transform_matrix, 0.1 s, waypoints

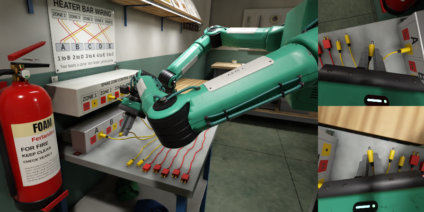R 652 -238 68, 19 -47 -86, -93 -38 0, 13. L 660 192 93, 20 46 -87, 92 -39 0, 13. Base. Camera 272 812 424, 35 -89 -30, -93 -38 3
right matrix: 0.325 -0.926 0.193 0.652 -0.799 -0.378 -0.467 -0.238 0.506 -0.002 -0.863 0.068; gripper: 0.013
left matrix: 0.332 0.922 0.197 0.660 0.800 -0.386 0.459 0.192 0.499 0.005 -0.866 0.093; gripper: 0.013
base: 0.000 0.000 0.000

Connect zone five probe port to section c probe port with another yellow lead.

right matrix: 0.453 -0.851 0.267 0.660 -0.734 -0.526 -0.429 -0.235 0.505 -0.002 -0.863 0.089; gripper: 0.000
left matrix: 0.460 0.846 0.269 0.669 0.734 -0.533 0.420 0.162 0.499 0.004 -0.867 0.110; gripper: 0.000
base: 0.001 0.000 0.000
